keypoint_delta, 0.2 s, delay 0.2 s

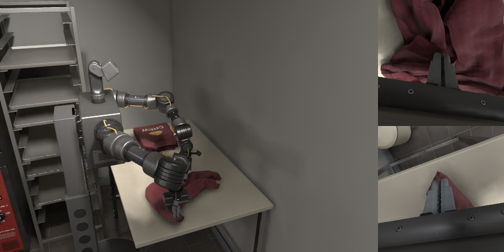R -54 988 1124, 0 100 0, -96 0 -27, 3. L -14 1009 1464, 0 100 0, 21 0 -98, 3. Base. Camera 1079, 0 43 90, 100 -1 0

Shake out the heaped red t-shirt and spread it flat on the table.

R500500500495499499504499502 L486446525501499505497499495 B500500500
